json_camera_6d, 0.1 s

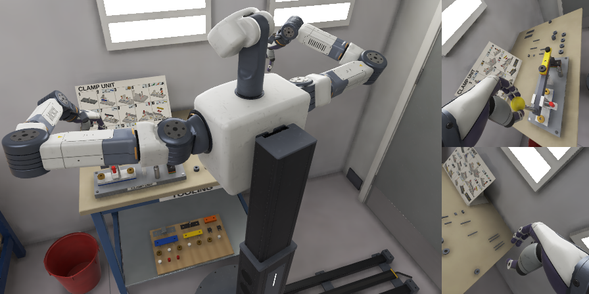R 191 -353 1430, -1 77 64, -68 -47 56, 36, tips 15 21 124, 24 72 125, 6 72 125, -10 40 66, -22 39 59. L -475 -39 1233, -1 78 63, -46 56 -69, 27, tips 15 -25 124, 24 -68 125, 6 -68 125, -10 -43 56, -22 -42 51. Base. Camera 1015, 2 -77 -63
{"right": {"position": [0.191, -0.353, 1.430], "rotation": [-0.731, 0.429, -0.530, -0.682, -0.472, 0.558], "gripper": 0.036, "thumb": [0.015, 0.021, 0.124], "index": [0.024, 0.072, 0.125], "middle": [0.006, 0.072, 0.125], "ring": [-0.010, 0.040, 0.066], "little": [-0.022, 0.039, 0.059]}, "left": {"position": [-0.475, -0.039, 1.233], "rotation": [0.890, 0.295, -0.348, -0.456, 0.558, -0.694], "gripper": 0.027, "thumb": [0.015, -0.025, 0.124], "index": [0.024, -0.068, 0.125], "middle": [0.006, -0.068, 0.125], "ring": [-0.010, -0.043, 0.056], "little": [-0.022, -0.042, 0.051]}, "base": [0.000, 0.000, 0.000]}

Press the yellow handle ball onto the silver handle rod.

{"right": {"position": [0.191, -0.353, 1.430], "rotation": [-0.731, 0.429, -0.531, -0.682, -0.472, 0.558], "gripper": 0.036, "thumb": [0.015, 0.021, 0.124], "index": [0.024, 0.072, 0.125], "middle": [0.007, 0.072, 0.125], "ring": [-0.010, 0.040, 0.066], "little": [-0.021, 0.039, 0.059]}, "left": {"position": [-0.475, -0.037, 1.235], "rotation": [0.890, 0.295, -0.347, -0.455, 0.558, -0.694], "gripper": 0.013, "thumb": [0.017, -0.044, 0.119], "index": [0.022, -0.058, 0.122], "middle": [0.006, -0.060, 0.122], "ring": [-0.010, -0.043, 0.055], "little": [-0.021, -0.041, 0.051]}, "base": [0.000, 0.000, 0.000]}
